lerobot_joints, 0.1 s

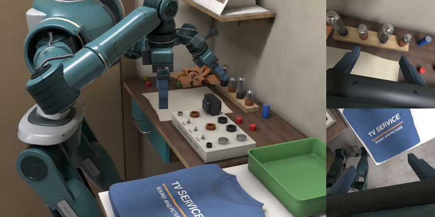R joints 103 76 -73 121 -70 113 -140, 330 -330 1119, 0 1 -100, 16 -99 -1, 110. L joints 15 51 -17 125 23 -92 56, 468 351 928, 58 27 -77, 41 -91 -1, 84. Torso joints 400. Base. Camera 457 -1409 1567, -10 91 -41, 99 11 -1
{"right_j1.pos": 103.4, "right_j2.pos": 76.5, "right_j3.pos": -73.1, "right_j4.pos": 121.1, "right_j5.pos": -70.4, "right_j6.pos": 113.0, "right_j7.pos": -140.1, "right_grip.pos": 100, "left_j1.pos": 15.2, "left_j2.pos": 50.6, "left_j3.pos": -17.5, "left_j4.pos": 125.2, "left_j5.pos": 22.9, "left_j6.pos": -92.3, "left_j7.pos": 56.4, "left_grip.pos": 76, "t1.pos": 400.0, "forward.pos": 0.0, "left.pos": 0.0, "turn_left.pos": 0.0}

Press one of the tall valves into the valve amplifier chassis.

{"right_j1.pos": 103.4, "right_j2.pos": 76.5, "right_j3.pos": -73.1, "right_j4.pos": 121.1, "right_j5.pos": -70.4, "right_j6.pos": 113.0, "right_j7.pos": -140.1, "right_grip.pos": 100, "left_j1.pos": 18.6, "left_j2.pos": 47.9, "left_j3.pos": -19.8, "left_j4.pos": 117.0, "left_j5.pos": 21.3, "left_j6.pos": -88.0, "left_j7.pos": 53.7, "left_grip.pos": 61, "t1.pos": 400.0, "forward.pos": -0.1, "left.pos": -0.1, "turn_left.pos": 0.0}
